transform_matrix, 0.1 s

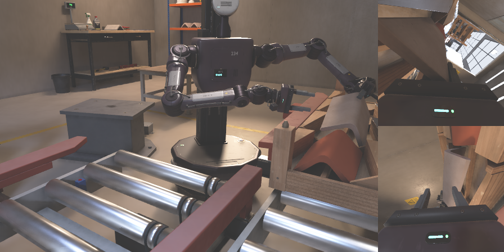R 486 243 637, 41 91 -10, -20 -2 -98, 56. L 457 491 625, 61 -77 -17, 43 15 89, 31. Camera 1549 -483 919, -93 19 -31, 20 98 0
right matrix: 0.889 -0.205 0.409 0.486 -0.421 -0.016 0.907 0.243 -0.179 -0.979 -0.100 0.637; gripper: 0.056
left matrix: 0.664 0.433 0.609 0.457 0.615 0.147 -0.775 0.491 -0.425 0.889 -0.168 0.625; gripper: 0.031

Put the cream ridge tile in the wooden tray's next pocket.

right matrix: 0.890 -0.204 0.409 0.485 -0.420 -0.015 0.907 0.243 -0.179 -0.979 -0.099 0.637
left matrix: 0.741 0.325 0.588 0.452 0.606 0.054 -0.793 0.485 -0.290 0.944 -0.157 0.625; gripper: 0.000
